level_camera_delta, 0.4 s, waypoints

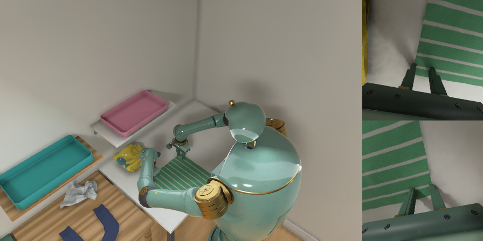R 14 1313 1126, 0 100 0, -73 0 69, 31. L -156 1313 949, 0 100 0, 73 0 -69, 29. Base. Camera 2106, 1 67 74, 100 -1 0

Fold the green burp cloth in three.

R502503498499499500492 L501503498499499500493 B499500500
